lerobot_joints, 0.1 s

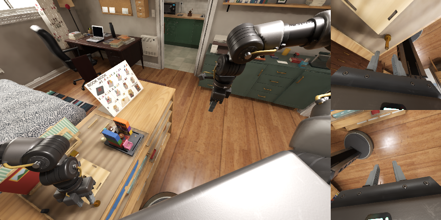R joints 131 52 -129 127 -71 16 -70, 420 -359 321, 0 0 -100, 76 -65 0, 37. L joints 89 38 -125 135 -65 -5 -4, 259 276 116, -34 4 -94, -11 -99 0, 35. Torso joints 917. Base. Head -18 48. Camera 125 -24 721, 63 -21 -74, -31 -95 0
{"right_j1.pos": 131.1, "right_j2.pos": 51.5, "right_j3.pos": -128.8, "right_j4.pos": 126.9, "right_j5.pos": -71.4, "right_j6.pos": 16.4, "right_j7.pos": -70.0, "right_grip.pos": 33, "left_j1.pos": 89.0, "left_j2.pos": 37.8, "left_j3.pos": -125.3, "left_j4.pos": 135.3, "left_j5.pos": -65.0, "left_j6.pos": -5.5, "left_j7.pos": -4.2, "left_grip.pos": 32, "t1.pos": 916.8, "forward.pos": 0.0, "left.pos": 0.0, "turn_left.pos": 0.0, "pan.pos": -18.3, "tilt.pos": 48.0}

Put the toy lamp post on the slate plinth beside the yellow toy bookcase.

{"right_j1.pos": 131.1, "right_j2.pos": 51.5, "right_j3.pos": -128.8, "right_j4.pos": 127.0, "right_j5.pos": -71.4, "right_j6.pos": 16.4, "right_j7.pos": -69.9, "right_grip.pos": 33, "left_j1.pos": 87.4, "left_j2.pos": 36.5, "left_j3.pos": -125.7, "left_j4.pos": 134.2, "left_j5.pos": -65.3, "left_j6.pos": -6.9, "left_j7.pos": -6.8, "left_grip.pos": 32, "t1.pos": 916.8, "forward.pos": 0.0, "left.pos": 0.0, "turn_left.pos": 0.0, "pan.pos": -18.2, "tilt.pos": 48.0}
